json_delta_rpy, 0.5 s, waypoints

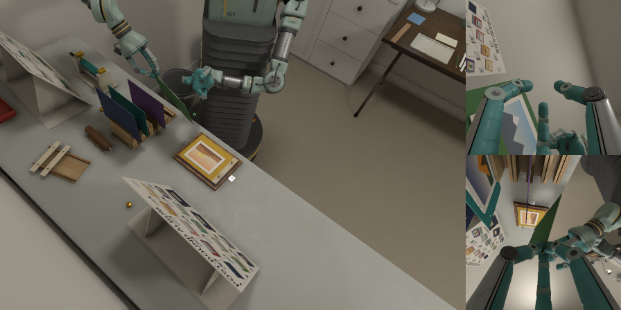R 459 -306 256, 27 60 -75, -63 70 33, 0, tips 0 -8 146, 5 4 146, -5 4 147. L 487 -156 252, 81 -15 57, -40 57 72, 40, tips 0 28 147, 24 -14 146, -24 -14 147. Base. Camera 1267 -107 968, -56 9 -82, -1 99 12

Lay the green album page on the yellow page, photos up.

{"right": {"position": {"x": 99.5, "y": 41.2, "z": 74.5}, "rotation": {"roll": 12.8, "pitch": 12.1, "yaw": -5.0}, "grip": 0.24, "thumb": {"thumb_x": 0.0, "thumb_y": 26.1, "thumb_z": -18.1}, "index": {"index_x": -29.0, "index_y": -17.0, "index_z": -26.5}, "middle": {"middle_x": 32.0, "middle_y": -19.5, "middle_z": -31.0}}, "left": {"position": {"x": 0.0, "y": 0.1, "z": -0.1}, "thumb": {"thumb_x": 0.0, "thumb_y": 0.1, "thumb_z": 0.0}, "index": {"index_x": 0.1, "index_y": 0.0, "index_z": -0.1}, "middle": {"middle_x": -0.3, "middle_y": -0.4, "middle_z": -0.3}}, "base": {"forward": 0.1, "left": 0.0, "turn_left": 0.0}}
